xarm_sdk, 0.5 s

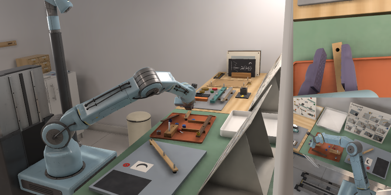R 400 642 49, -12 75 -65, 99 15 -1, 25. Base. Camera 889 -766 559, -46 84 -28, 89 46 -7
arm.set_servo_cartesian([400.0, 642.2, 49.4, -179.1, -49.4, 97.7])
arm.set_gripper_position(293)
base.move(0.0, 0.0, 0.0)

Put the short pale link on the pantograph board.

arm.set_servo_cartesian([397.3, 647.0, 23.7, -179.1, -49.6, 97.7])
base.move(0.0, -0.2, 0.0)
